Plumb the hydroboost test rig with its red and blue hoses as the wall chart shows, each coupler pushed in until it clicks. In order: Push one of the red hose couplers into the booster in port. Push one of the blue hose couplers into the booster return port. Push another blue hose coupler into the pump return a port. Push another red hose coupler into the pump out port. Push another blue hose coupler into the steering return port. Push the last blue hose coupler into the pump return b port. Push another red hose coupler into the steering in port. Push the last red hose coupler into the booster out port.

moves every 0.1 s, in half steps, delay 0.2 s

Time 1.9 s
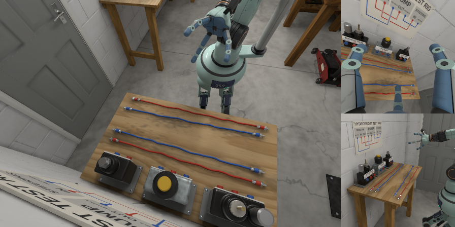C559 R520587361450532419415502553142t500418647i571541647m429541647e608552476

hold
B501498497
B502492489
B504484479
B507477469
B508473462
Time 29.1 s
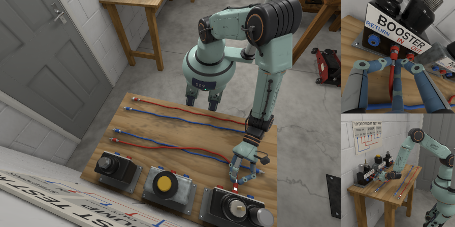C559 R548670275453539421413492548012t500471643i507500647m494501647e564567360

Rt500502504
Rt500506504
Rt500505502
hold
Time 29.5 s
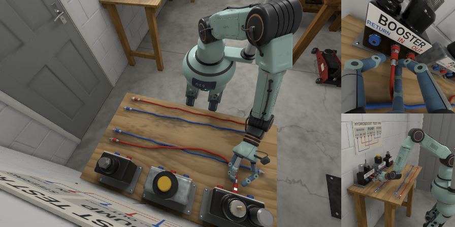C559 R549670275453539421413491548020t500462645i508504647m493505647e564567360

hold
hold
R506482509500496500500
R509466519502492501500
R510468520504480501500
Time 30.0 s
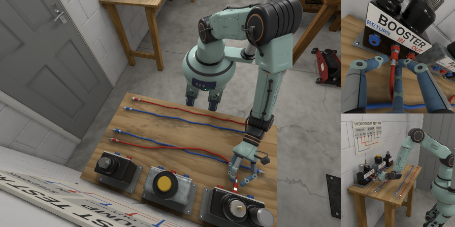C559 R549670275453539421413491548018t500466646i508504647m493505647e564567360

R510478517506470502500
R508486516506466505500
R508490516506464505500
R510492517508462503500
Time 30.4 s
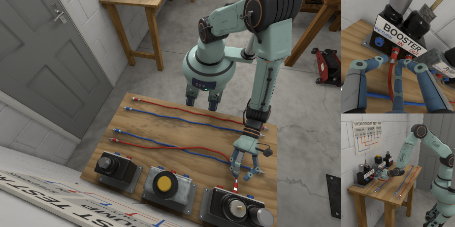C559 R551664279464541416407489535018t500466646i508504647m493505647e561559365

R510492517508462503500
R509494514508464503500
R512496514508464503500
R512498514508462503500
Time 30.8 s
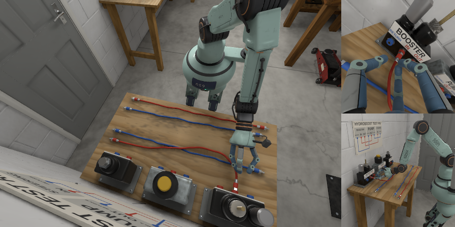C559 R554662283487545412401485507018t500466646i508504647m493505647e554553369

R512498514506462502500
R512500514506462502500
R513500512508462503500
R514502511508462503500
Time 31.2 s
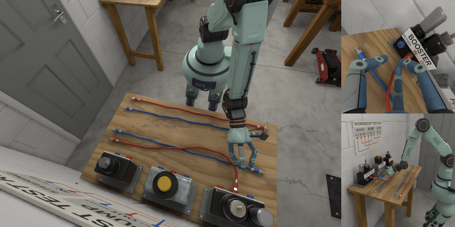C559 R557662286510550414404483479018t500466646i508504647m493505647e546550371

R516504509508462503500
R514508508508462503500
R514508508506462505500
R514512508508464503500
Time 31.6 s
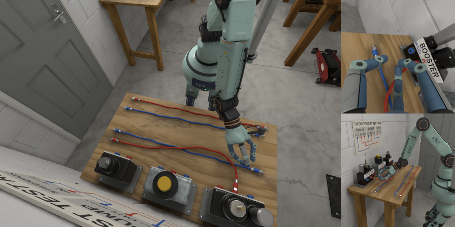C559 R561662289532555423414482452018t500466646i508504647m493505647e540548372

R512514507508462503500
R511516506506462502500
R510516503506462502500
R509520502508462503500
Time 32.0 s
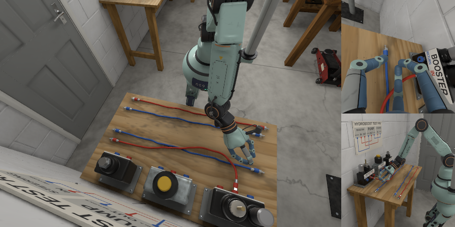C559 R565665291550560437431483429018t500466646i508504647m493505647e536551371

R510524500506464505500
R510532500505476504500
R510534500503486502500
R506522502
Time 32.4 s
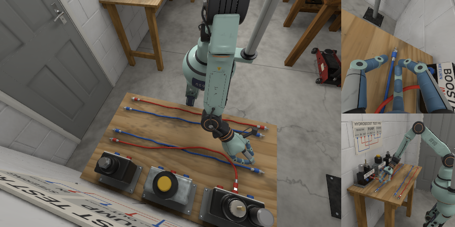C559 R567669292564564456454486412018t500466646i508504647m493505647e533556366

hold
R500500500
hold
hold
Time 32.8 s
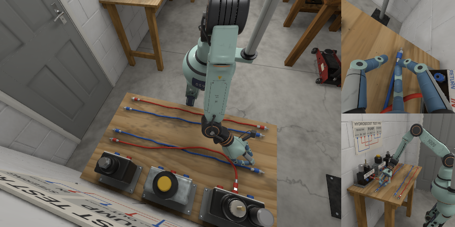C559 R568674292565565461460487410018t500466646i508504647m493505647e533560363

hold
R507504488502504504500
R515512474505508506500
R518518466507508510500
R516524465509510514500
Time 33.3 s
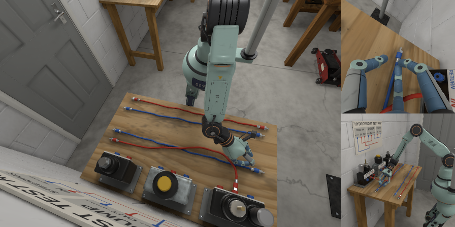C559 R569675291564566461458487410018t500466646i508504647m493505647e534560362

R509526474507508510500
R505528484504506505500
R502526491502502504500
R501520496
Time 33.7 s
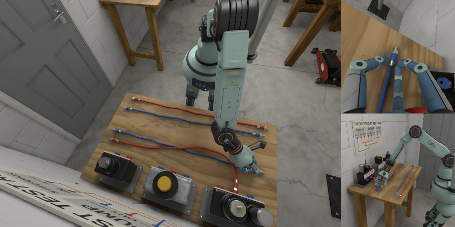C559 R572680284556573461454488412018t500466646i508504647m493505647e538564360

hold
R498510499t500500501
hold
Rt500500502m500499500
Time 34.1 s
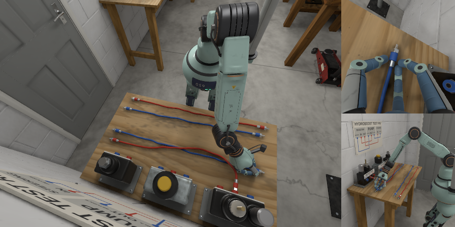C559 R572683283555574461453489412018t500467646i508504647m493505647e539566358

Rt500504501i495498500m504497500
R498508499
R500506497t500506500i494498500m505497500
Rt500506500i493497499m506497499
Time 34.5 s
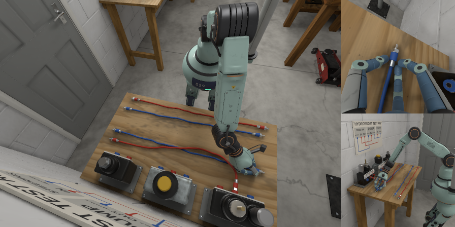C559 R572683283555574462453490412016t500468647i507503648m493504647e539566358

Rt500507499
Rt500504500
Rt500510496i483492490m515493491
Rt500508497i486494492m512494493
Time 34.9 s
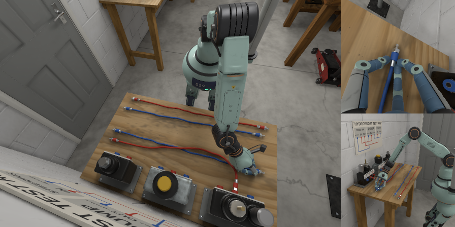C559 R572683283555574461453489412011t500472647i507502650m495502649e539566358

hold
Ri485494491m512495493
Rt500507498i484493491m513495492
R500504500500500500500i483493490m514494492
Rt500508497i482492489m516493490
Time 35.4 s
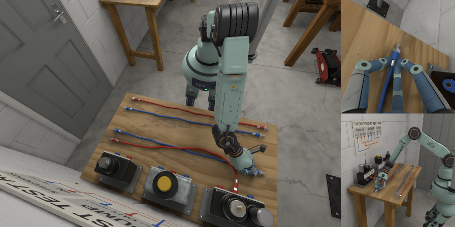C559 R572683283555574461453488412008t500475646i507501649m496500648e539566358

Rt500509497i480492488
Rt500510497i479491487m518492489
Rt500511496i478490486m519492488
Rt500512496i477490485m520491487
Rt500512495i476489484m521491486
Rt500513495i475489483m522490485
Rt500514494i474488482m523489483
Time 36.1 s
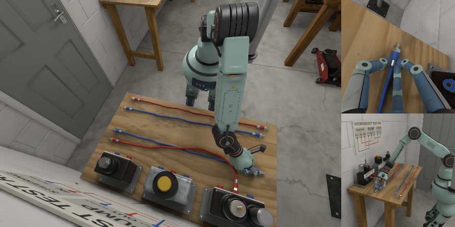C559 R572683283555574461453489412007t500476646i506501649m496500648e539566358

Rt500515494i473488481
Ri473487480m524488482
Rt500516493i472487479m525488480
Rt500517492i471486477m526487479
Rt500518492i470486477m527487478
Ri469485476m528487477
Rt500519491i469485474m529486476
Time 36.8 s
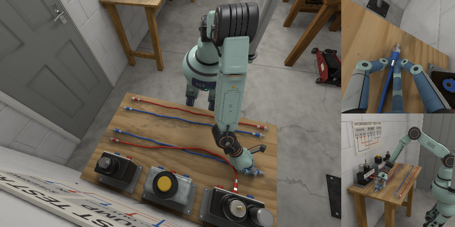C559 R572683283555574461453488412006t500477646i506500649m496500648e539566358

Rt500520491i468484474m530486475
R502500501t500521490i467484472m531485474
R504486505i466484471m531485472
R506468509498504499500t500522489i466483470m532484471
R505460514497518498500i465483469m533484470
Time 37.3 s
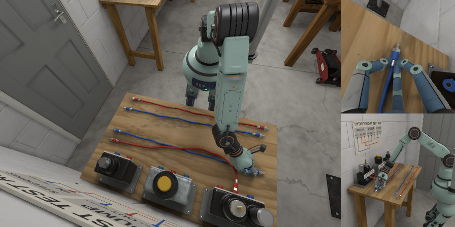C559 R572683283554574461453489412006t500477645i505500648m496500648e539566358

R506462519497530498500t500523488i464483468m534483469
R506468522497534498500t500524488i464483467m535483468
R506474522496536499500t500525487i463482465m535482466
R505476521494538498500m536482466
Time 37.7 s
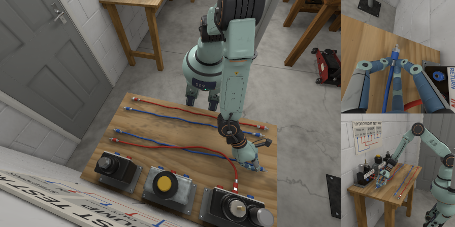C559 R573675286549572451440488421005t500477645i505500648m496500648e541558364

R506478522495538496500
R506478522497538498500
R506478522497538498500
R505478524495538496500
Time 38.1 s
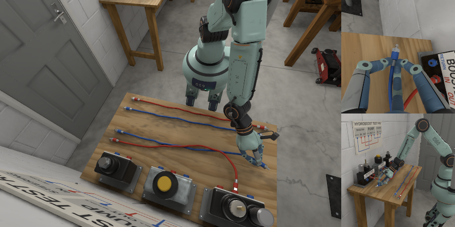C559 R574669291534570437420486442005t500478645i505500648m496500648e546550371

R502480521494538498500
R495480516494540498500
R490484513497540498500t500528484i460480459m539480460
R486496499497540498500t500530481i458479453m541479454
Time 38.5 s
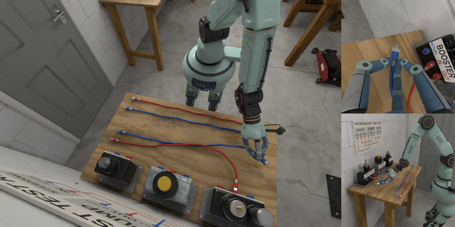C559 R574665295516567427407486467005t500478645i505500648m496500648e552545377

R485506484494538498500t500531481i457479452m541479453
R486510475494538498500t500531481i457478451m542478452
R489512474495540496500t500531480i456478449m542478450
R491512476495540496500t500532480i456478448m543477449
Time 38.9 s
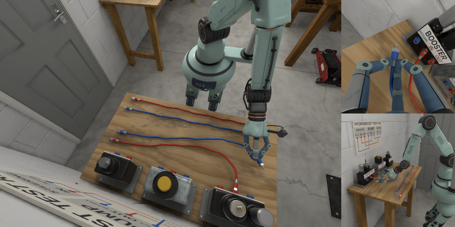C559 R570664294495564423401487495004t500479645i505500648m496500648e558545378

R492510474496538499500t500533479i455477446m543477447
R492510474496538499500t500529483i458478453m541478454
R492512474495538496500t500532479i455477446m543477447
R489514467495534496500t500529483i458478453m541478454
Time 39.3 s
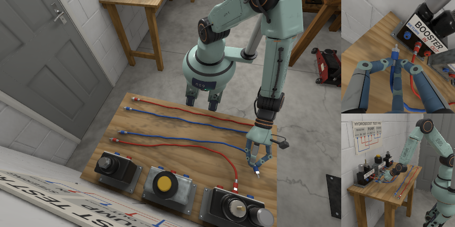C559 R568666288474562426404489524004t500479644i505500648m496501648e564551373

R487514463496528499500i458479454
R488512466497516500500t500524487i462481463m536481464
R492508474t500523488i463482465m535481466
R495502486
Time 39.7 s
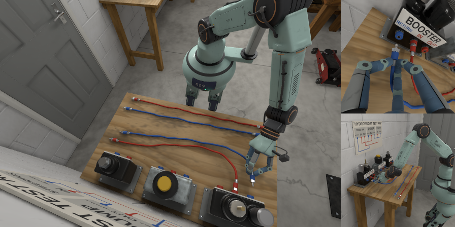C559 R565669281458560432412492546004t500479644i505500648m496501648e569559367

hold
hold
R500500500
hold
hold
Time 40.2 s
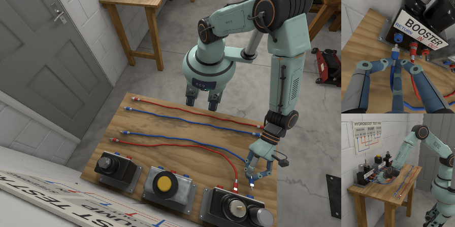C559 R564670278458560432412492547004t500479645i505500648m496501648e569561365

R500498493504506498500
R500498487507510498500
R500498487510510497500
R498498489510508497500
R499498492507506498500
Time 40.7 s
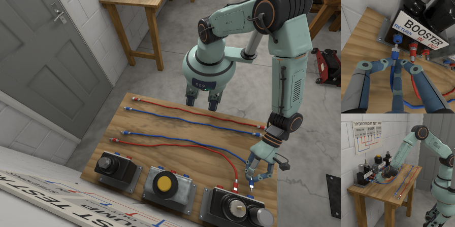C559 R564670277456563436414491551004t500479645i505500648m496501648e569562365

R499500494504504498500
R498500496
hold
R500498500
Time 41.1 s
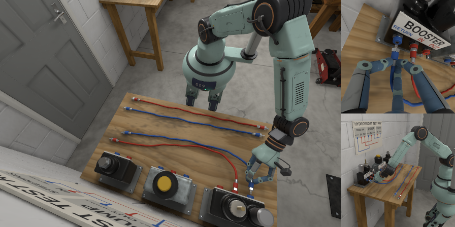C559 R563670275454566441416490554004t500479645i505500648m496501648e569562364

hold
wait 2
R500500497
R496500495
R494500491
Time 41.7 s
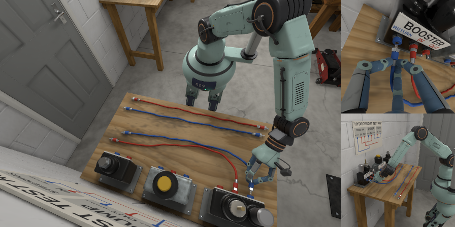C559 R563670275454566441416490554004t500479645i505500648m496501648e568562364

R496500489
R497500490
R498500493t500526485i460480459m539479459
Rt500530482i458478453m541478453
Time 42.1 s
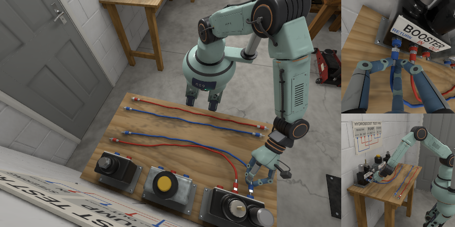C559 R563670273454566441416490553004t500479644i505500648m496501648e568563363

Rt500532479i455477446m543477446
Rm543477447
hold
R496500495
R496500489
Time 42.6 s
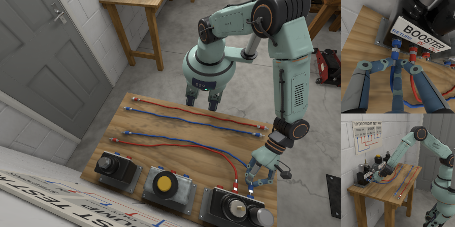C559 R563670273454566441416490553004t500479644i505500648m496501648e568563363

R494500485
R495502484
R493502482t500532480
R491502478
